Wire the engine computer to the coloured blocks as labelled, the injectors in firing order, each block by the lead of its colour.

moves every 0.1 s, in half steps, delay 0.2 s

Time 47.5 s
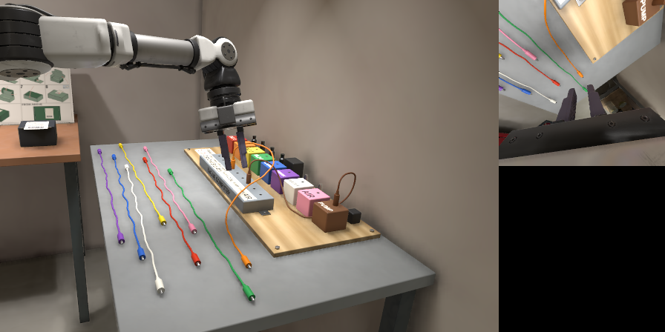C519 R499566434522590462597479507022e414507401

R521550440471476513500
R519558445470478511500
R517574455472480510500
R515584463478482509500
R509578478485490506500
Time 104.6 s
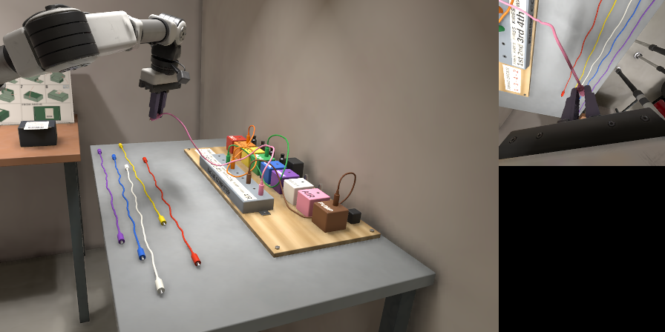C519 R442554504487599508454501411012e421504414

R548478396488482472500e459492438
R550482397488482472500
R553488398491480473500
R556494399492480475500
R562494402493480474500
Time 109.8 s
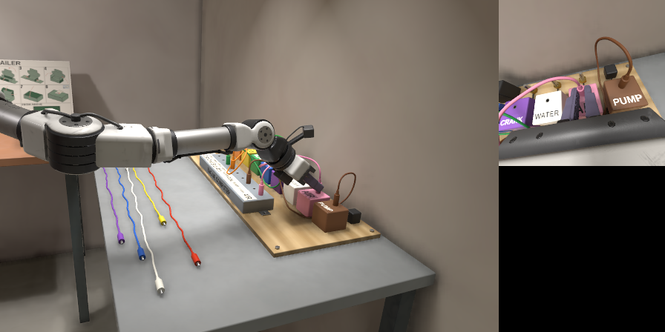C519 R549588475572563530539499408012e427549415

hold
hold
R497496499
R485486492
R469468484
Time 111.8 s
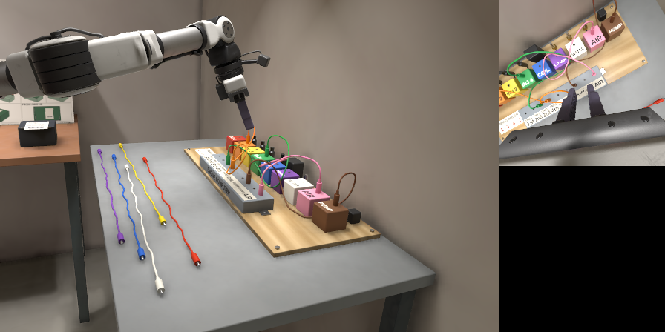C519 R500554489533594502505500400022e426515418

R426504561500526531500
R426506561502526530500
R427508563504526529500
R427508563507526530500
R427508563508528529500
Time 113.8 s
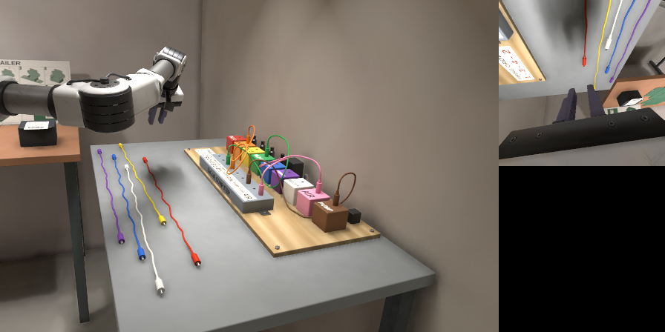C519 R428573553471582549414501448022e434538435

R461582534512520505500
R477576521506512503500
R489558510
R497532504
R500512500
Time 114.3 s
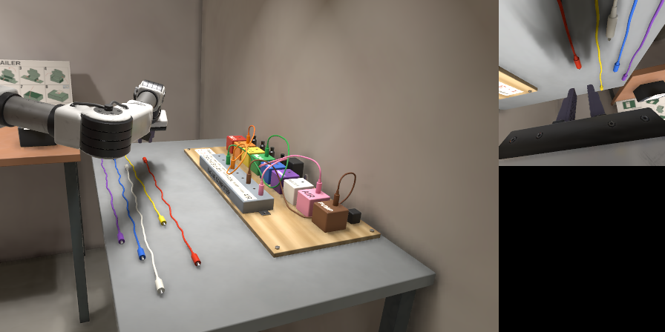C519 R420591560476577560407501462022e433550435

hold
hold
R500516500
R500534500
R500544500
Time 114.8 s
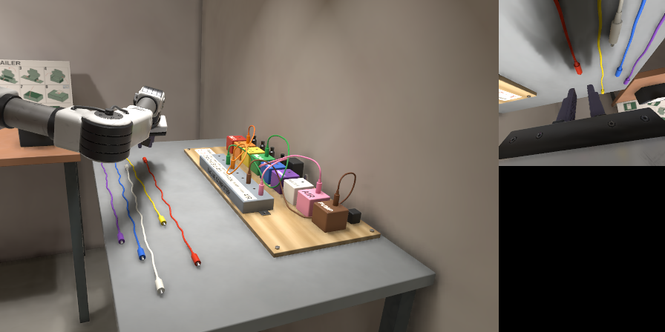C519 R420594560476577560408501462022e433551435

R500542500
R500534500
R500528500
R500520500
R500516500
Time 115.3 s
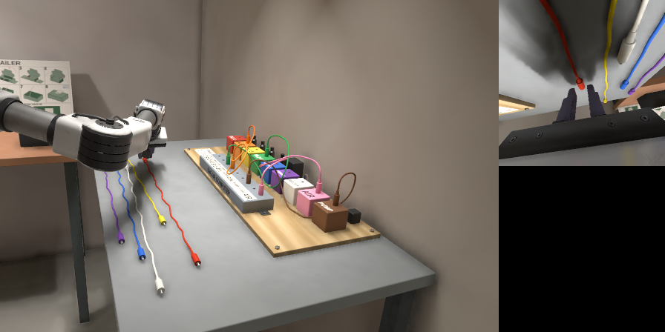C519 R420604560476577560408501462022e432556435

hold
hold
hold
R500500500500500500479
hold
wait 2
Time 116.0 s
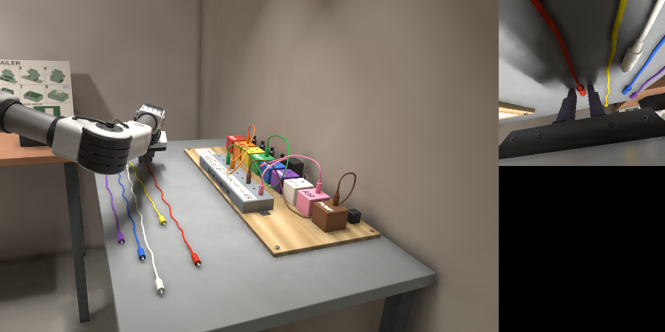C519 R420606560476577560408501462022e431557435

hold
hold
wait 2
R502476499
R506450499497498499500
R512426498490492494500
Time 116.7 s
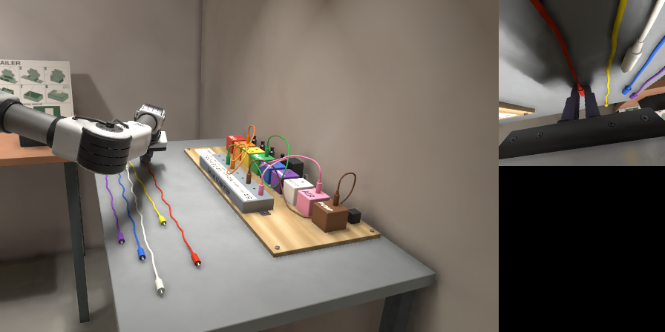C519 R420604560476577560408501462011e431556435

R516416496482486491500
R519418497476482488500
R518428495472480485500
R516436496471478483500
R516438496473478483500
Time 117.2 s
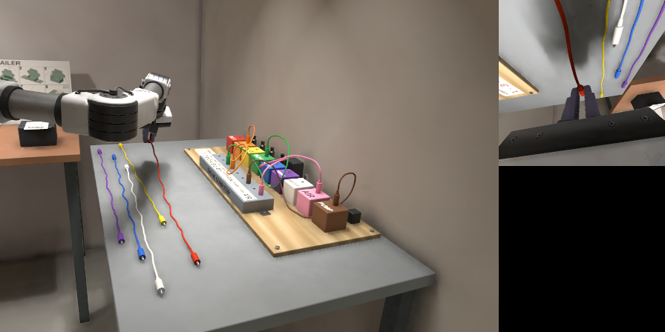C519 R424583559477588541414501449011e435538444

R519438497472478481500
R519438497474476480500e491436556
R518438495476476479500e488444556
R520440494477476478500e485442549
R521440493477476478500
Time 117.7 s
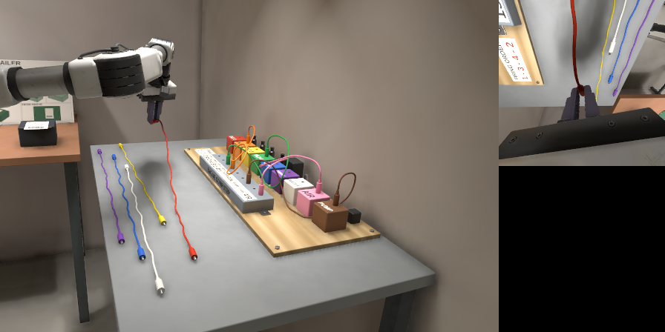C519 R429567558488598515426501432011e433520458

R523440493479474477500
R527442491481474476500
R528442490481474476500
R532444488483474475500
R536448486485474476500
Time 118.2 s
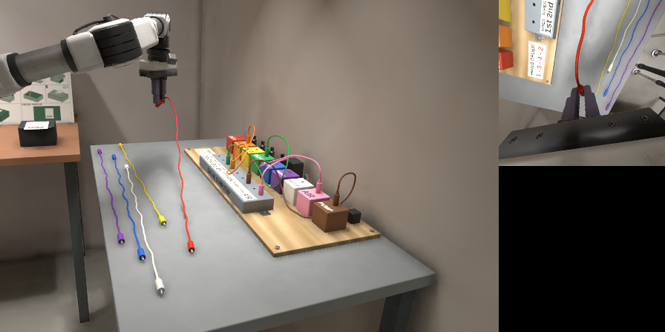C519 R435552556507600496444501417011e428506468

R540452482487472475500
R544456480487472475500
R548464475489472474500
R551472473491470473500
R556482473492470472500e503492467
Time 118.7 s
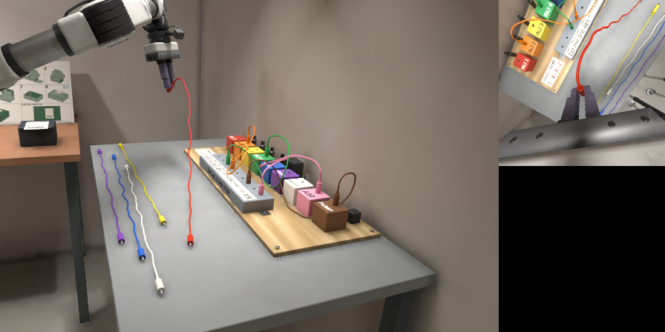C519 R446540551530595490466501406011e424496468

R560490476493470474500e513514464
R560500480496470475500e515520463
R561508487496470475500e511516460
R560518494498470474500e517532464
R556528500499468476500e520540465
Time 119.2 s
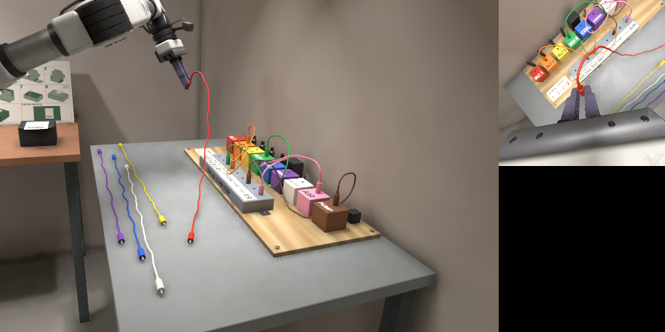C519 R460539546551586496490501400011e426498458

R553536506501468477500e517540464
R549540513503468476500e513532464
R541546515504468478500
R535552516505466479500
R535566516506468481500
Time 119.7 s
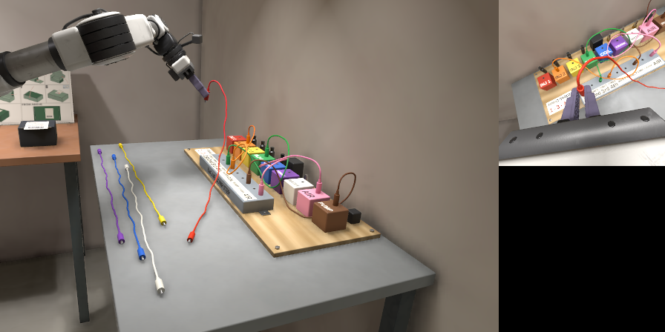C519 R473548547567573513519500402011e430507450

R534578514507470483500
R527594513505480488500e511552483
R522604511503490494500e509542500
R515606508e509544513
R509600504e509552513
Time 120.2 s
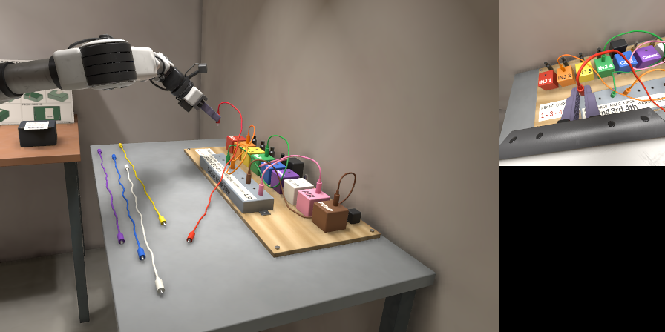C519 R481570551571564530539500408011e433519444

R504578503e506542508
R502554499
R500526500
hold
R500500500
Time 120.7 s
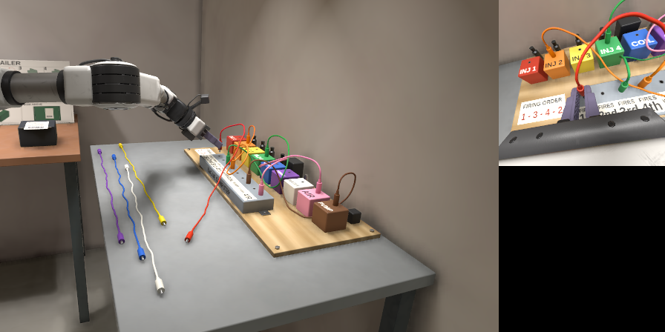C519 R482587551571564530539500408011e435528446

hold
hold
hold
R500504500
R498508501
R498512501
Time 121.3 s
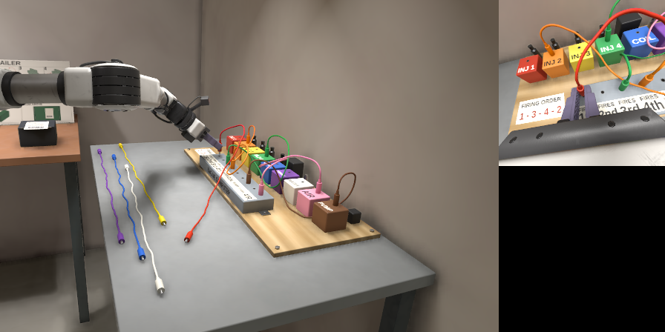C519 R482587551571564530539500408011e435528446

R501510502
R500512500
R500516500
R500520500
R500524500
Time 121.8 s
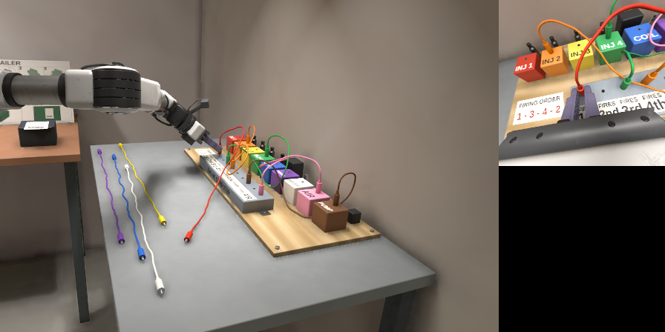C519 R482590551571563530539500408011e435530447

R500532500
R500536500
R500532500
hold
hold
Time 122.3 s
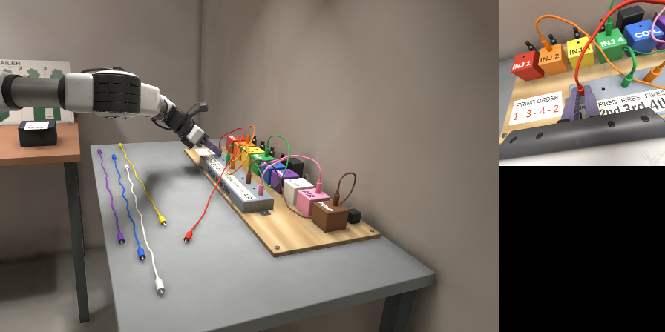C519 R482592551573561531539500408011e435533447

R500522500
R500510500
R500502500
R500496500497500504510
R500494500
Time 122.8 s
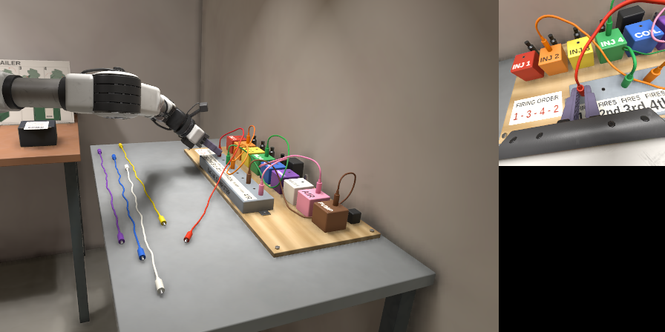C519 R482592551572563530539500408011e435532447

hold
hold
hold
hold
R497498499
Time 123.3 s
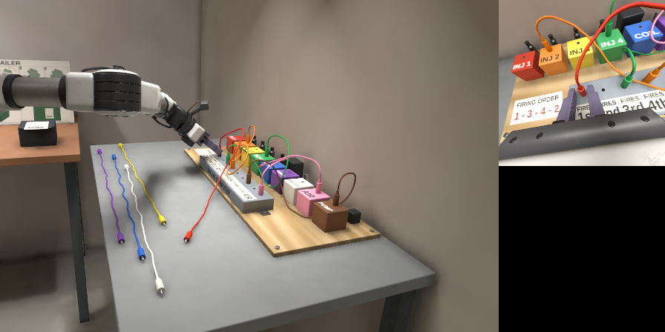C519 R482591551571564530539500408021e435531447

R483486493
R469468487e497472486
R453444479e494456476
R444426475e492446471
R444412475496498505500e488440472
R449408475490494507500e483430473
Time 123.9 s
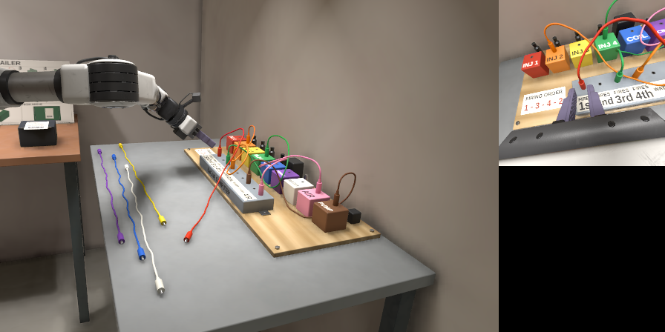C519 R473581548571563530539500408021e434523442

R458414463482488514500
R469426449476484519500
R480446431473484521500
R490464420471482522500e479482439
R500478412471482522500e486510438
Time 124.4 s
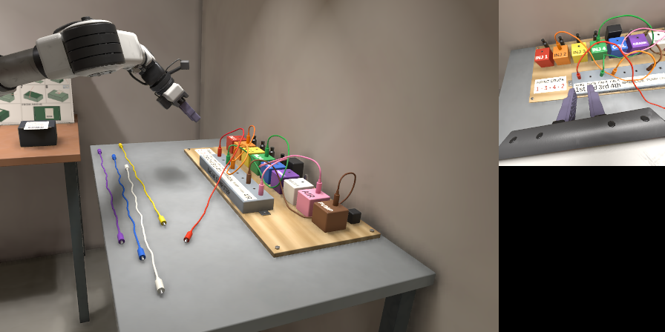C519 R463560534558577524550490414021e428507432

R505488410471482522500e486512442
R507494409471482522500
R507496409471482522500
R508500408471484522500
R510502407473484521500
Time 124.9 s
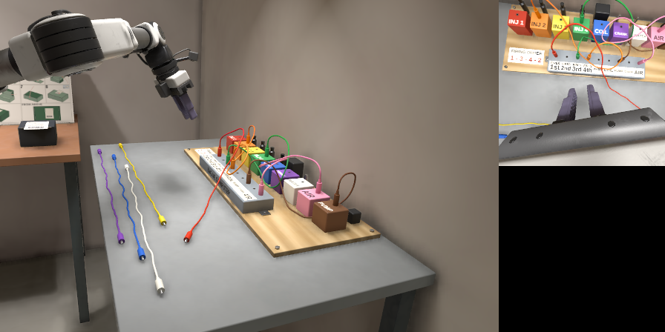C519 R464557514541590512564481426021e424507417

R511504409473482521500
R511504409471482522500
R511508409471482522500
R512510410470484520500
R514512409470484520500
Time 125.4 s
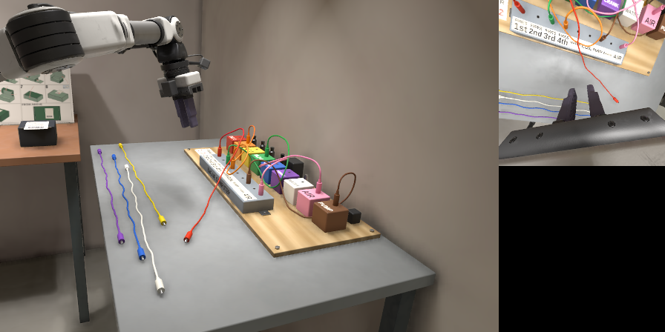C519 R466558490522597494579478442021e419506410

R512512410470482520500
R512516410473482521500
R511520413473484521500
R511526413471484522500e495492498
R512532415470482520500
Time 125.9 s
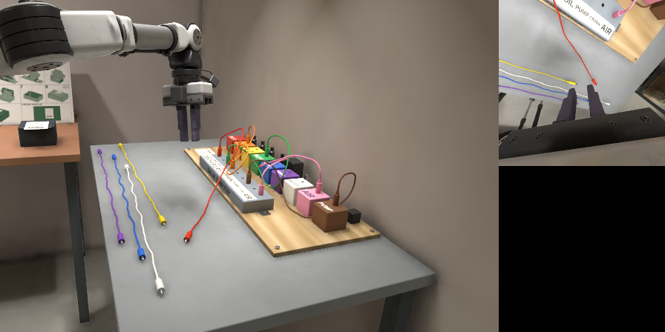C519 R470563464505595469591483462021e417505407

R511536418472482519500
R511544422473482521500
R511554429473482521500
R510564436472482519500
R509578448474486516500
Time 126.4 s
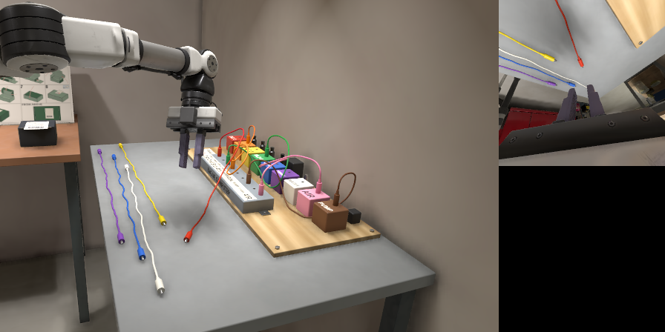C519 R472573446496586449597492479021e418507407

R506586459480488513500
R503576476488492508500e517532511
R501558488e512520510
R501530497e505508506
R500512500
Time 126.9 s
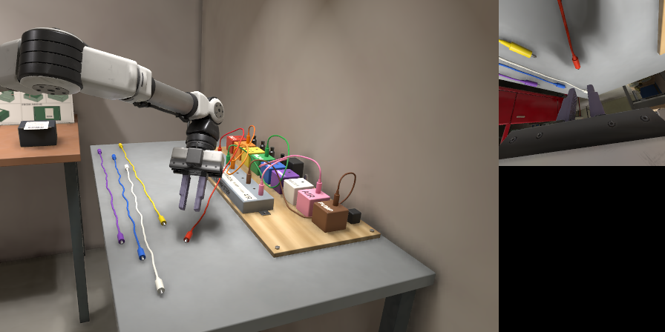C519 R473592437493577436599500488021e423515410

hold
hold
R500516500
R500534500500502500500
R498544501
R498542501
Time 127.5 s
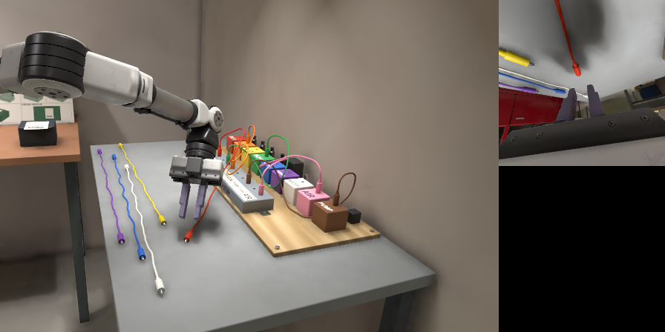C519 R473597437492577436599499487021e423517411

R497534499
R500526500
R500520500
R500516500
R500508500
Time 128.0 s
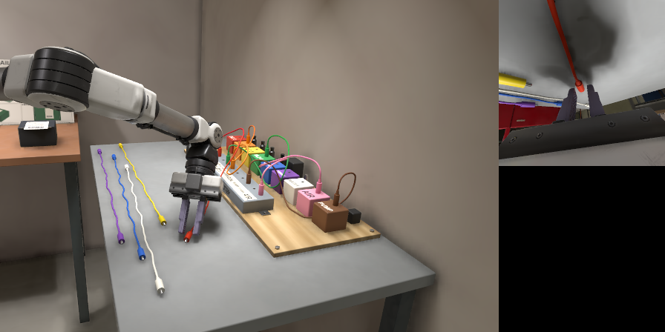C519 R473604437492577436599500487021e425522411

hold
R500502500500500500479
hold
hold
hold
hold
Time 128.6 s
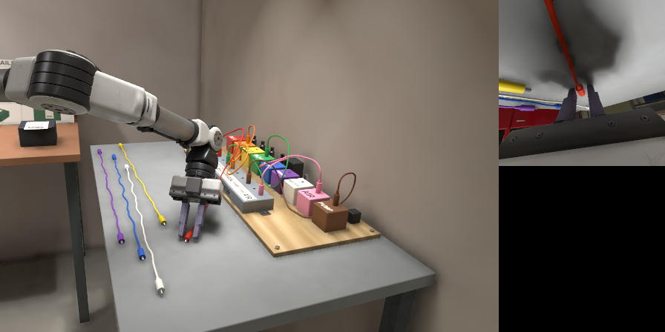C519 R473605437492576436599500487012e425522412

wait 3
R498482505
R495458512
R484430526504502498500
R476416540505504497500
R470410551508506494500
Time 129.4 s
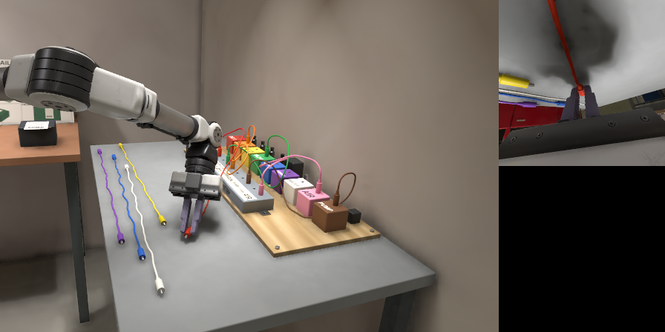C519 R472600438492577436599499487012e424518411

R467412558512508492500
R463412560515510490500
R462414562518512486500
R462420569519512485500
R462426574519514485500
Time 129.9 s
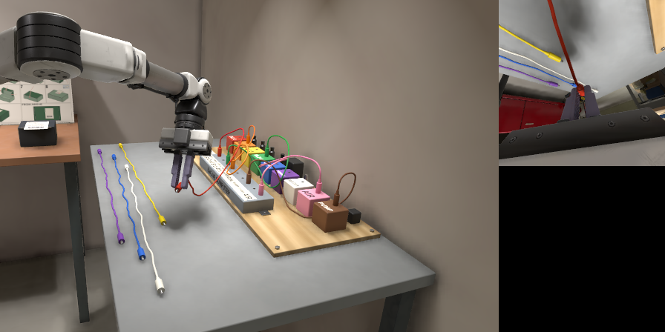C519 R464577452495583445598493481012e419505411

R460434579520514487500
R461442586522512486500
R459450591521512484500
R459456595519514485500
R459464600519514485500e513492534
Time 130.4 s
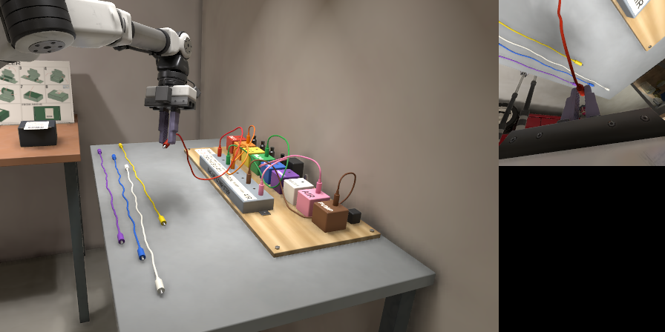C519 R454560473502592462594485468012e417496414

R460470602521512484500e526518534
R460476602522512486500e527520540
R463480603522512486500
R462484605519512485500e522506556
R462486605519512485500e526516563
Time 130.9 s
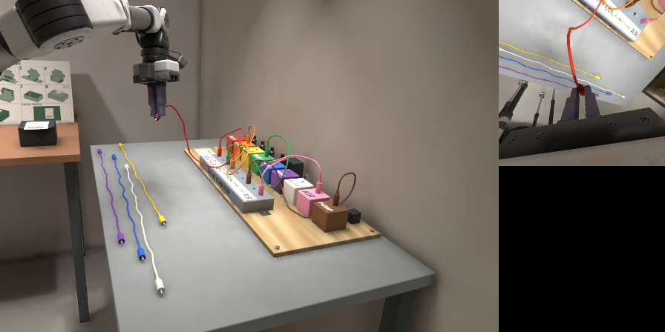C519 R443551501512597480586480453012e422497424

R463492607521512484500e521512566
R465494606521512484500e511496569
R466492608521512484500e515506576
R471492610521512484500e517520581
R478496610521512484500e510516585
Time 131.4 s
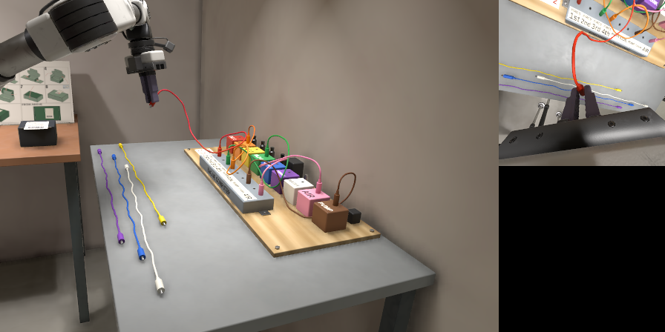C519 R433548529524597495577478440012e426498442

R486496611521512484500
R494494611521512484500e494500584
R506494612521512484500e499524586
R527496608521512484500e499532581
R544498601521514484500
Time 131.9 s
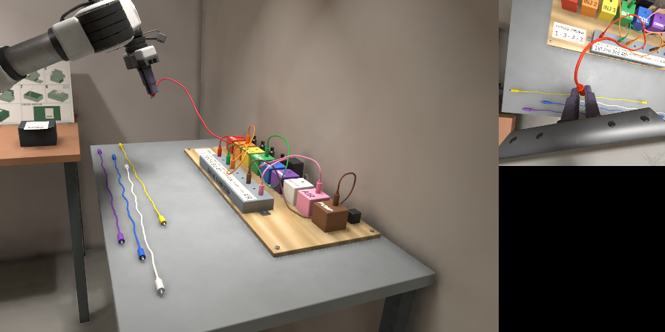C519 R430546558537593509567480428012e427502465

R566498588520514483500
R583496574522512482500
R598498555523512484500
R607500541521512484500
R612502534520512483500
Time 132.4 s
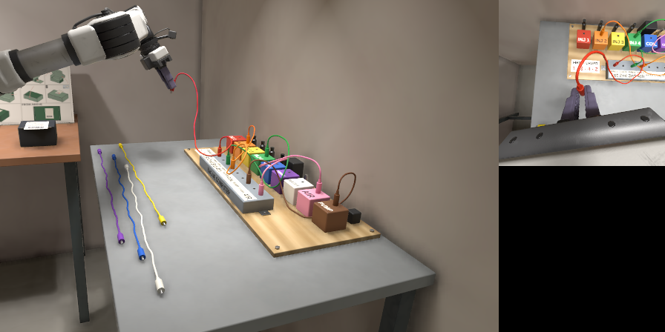C519 R447546579551584520555486418012e426506478

R613502531520512483500
R613506531520512483500
R613508531521512484500
R611514532519510485500
R605524533516508487500
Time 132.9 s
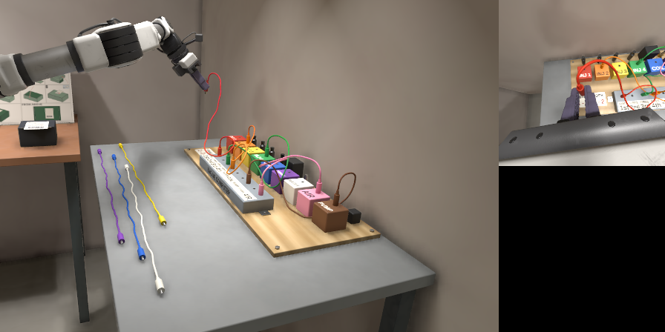C519 R472546587563573527545494411012e426512483

R592548529511508490500
R571574524507506492500
R549596515
R531606508
R519606502
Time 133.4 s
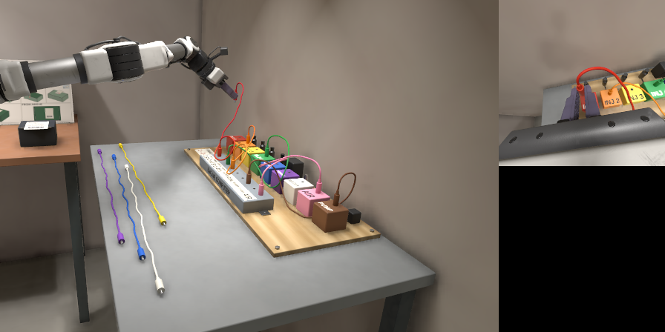C519 R494558595571564530539500408012e424524493

R509598500e499538507
R504574500e498530505
R502546499e498518501
R500522500e499512503
hold
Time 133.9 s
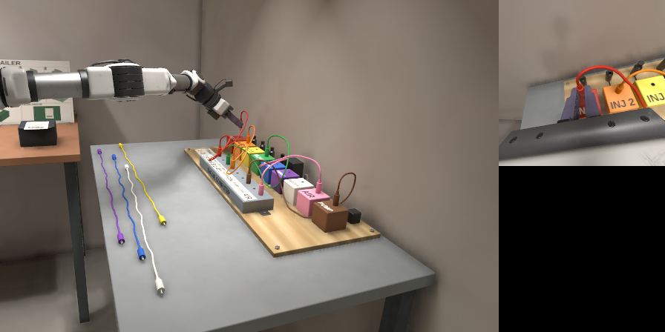C519 R498581596571564530539500408012e424534495

hold
hold
R499506498
R499512498
R500514500
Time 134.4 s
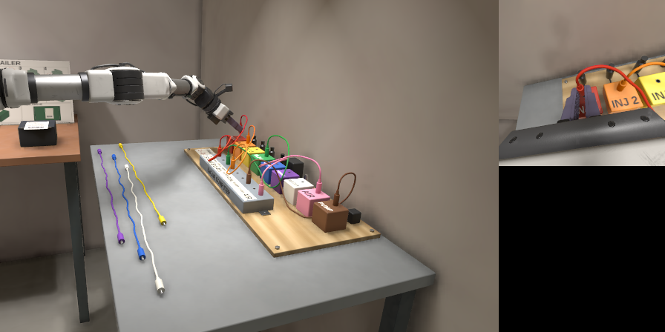C519 R497584596571564530539500408012e424535495

R502512499
R500512500
R500514500
R500518500
R500526500
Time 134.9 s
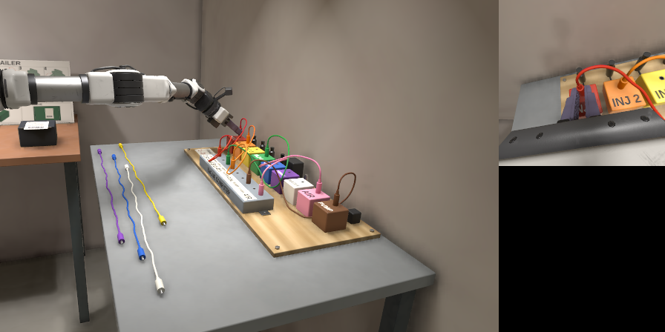C519 R498586596571563530539500408012e424537495

R499532498
R499536498499500503500
R499532498
hold
hold
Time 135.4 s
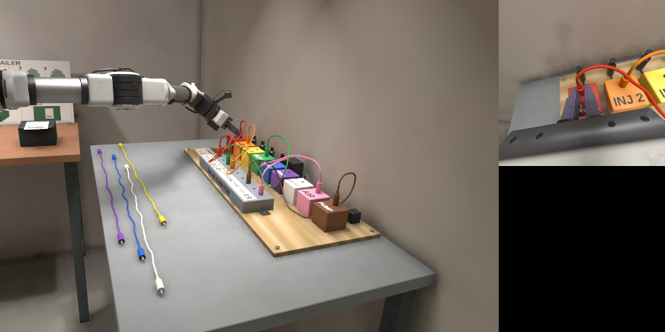C519 R498588596572562531539500408012e424538495

R499522498
R499512498
R499504498
R499498498497500504510
R499496498
hold
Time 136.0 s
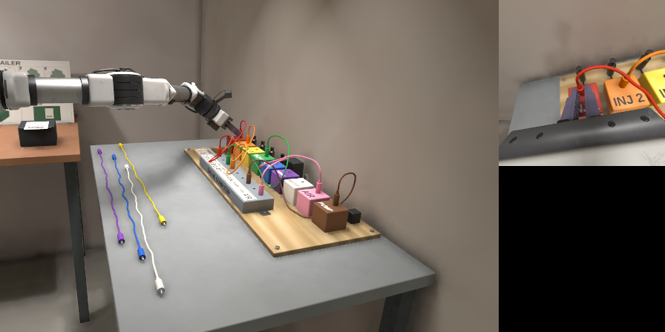C519 R498588596571563531539500408012e424538495

hold
hold
hold
R497498499
R483484493
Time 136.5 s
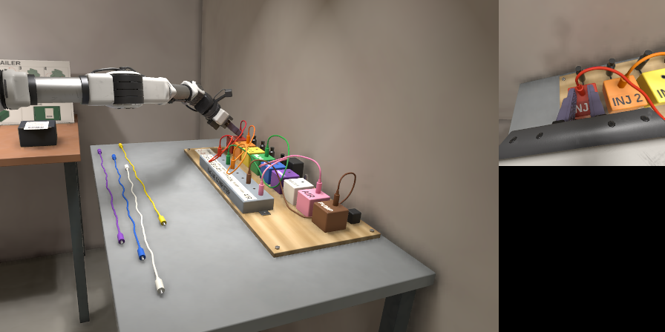C519 R498588596571564530539500408022e424537495

R468466485
R453442479
R444424475
R442410476496498502500
R446406474491494505500
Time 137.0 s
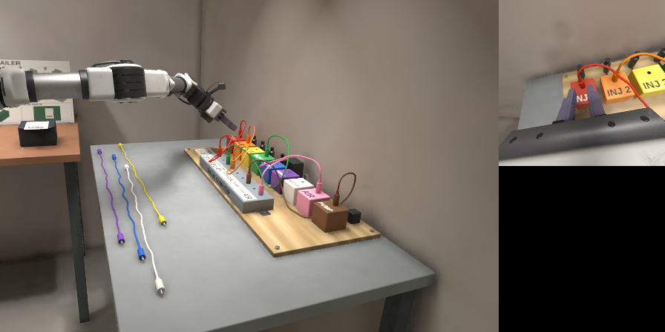C519 R489577592571563530539500408022e428529487

R454414459481486507500
R460428440475480508500e505434445
R467450423470478511500
R471470414468478512500
R477484408469476514500
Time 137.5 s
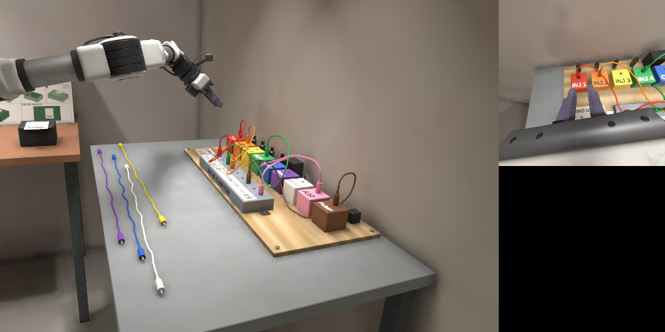C519 R476557577562573527552486416022e429514474

R478490406469476514500
R480494405468476512500
R480498405468476512500
R482502404468476512500
R483502403468476512500
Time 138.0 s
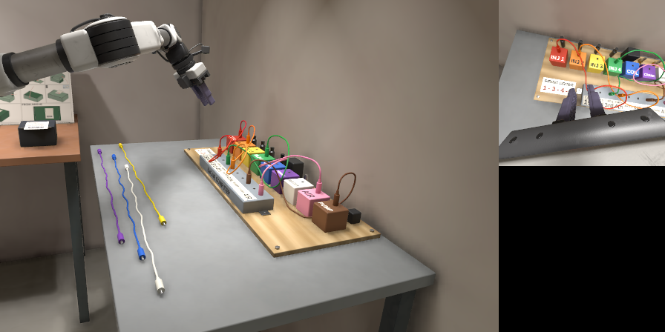C519 R471555556551584518569473433022e430507456

R484504405468476512500e502510443
R484504405469476514500e503518444
R486508404469476514500
R486508404468476512500
R486508404468476512500
